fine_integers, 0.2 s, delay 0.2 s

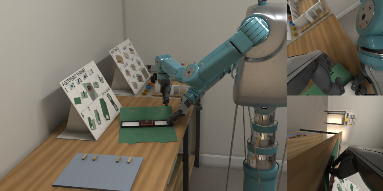R 424 166 18, 72 34 -61, -34 93 12, 0, tips 14 39 124, 16 58 126, 6 44 74. L 460 86 65, -24 55 -80, -34 72 60, 26, tips 16 -19 107, 16 -75 107, 6 -43 74. Base. Camera -154 1827 733, 37 -87 -32, -92 -38 -3
42394,16624,1813,-3221,22178,3206,0,1449,3872,12353,1573,5818,12560,626,4353,7408,46017,8647,6510,6133,-27975,-9368,2556,1592,-1851,10697,1635,-7490,10699,631,-4323,7421,0,0,0

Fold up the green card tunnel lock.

42456,16397,1231,-3194,22288,3106,628,2449,2925,12580,1506,5803,12549,623,4357,7445,44028,13219,8511,6242,-28793,-7358,2532,1592,-1857,10695,1584,-7459,10745,631,-4303,7422,-1,3,0
